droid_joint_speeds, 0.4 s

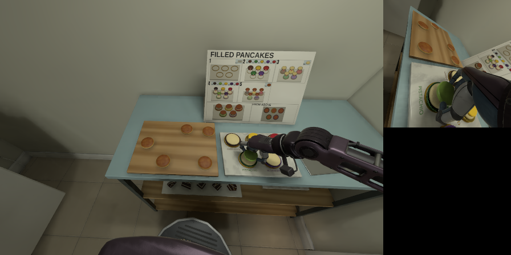R joints 80 62 -96 122 78 -43 1, 419 -117 42, 0 1 -100, 47 88 1, 27, tips 13 13 91, 13 67 91, 5 38 52, -8 36 47, -18 35 43. Torso joints 641. Base. Camera 124 19 507, 61 18 -77, 28 -96 0

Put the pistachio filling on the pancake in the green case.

[0.00, -0.04, -0.10, -0.03, -0.08, 0.08, 0.03, 0.85, 0.000, 0.000, 0.000, 0.000, 0.000, 0.000, 0.000, 0.000, 0.000, 0.000, 0.000, 0.000, 0.000, 0.000, 0.000, 0.001, 0.000, 0.000, 0.000]
